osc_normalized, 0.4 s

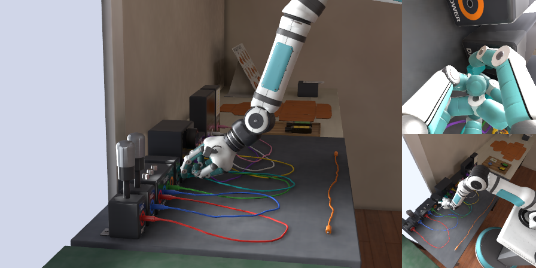R 748 111 37, 75 -4 -66, 18 -95 26, 20, tips 0 16 122, 17 -10 144, 5 16 143, 17 -12 100, 23 8 78. Base. Camera 407 1730 519, 18 -96 -21, -98 -19 0

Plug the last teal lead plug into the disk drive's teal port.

[0.020, 0.003, 0.003, -0.004, -0.009, 0.002, 0.67, 0.000, 0.000, 0.000, 0.000, 0.000, 0.000, 0.000, 0.000, 0.000, 0.000, 0.000, 0.000, 0.000, 0.000, 0.000, 0.000, 0.000, 0.000]
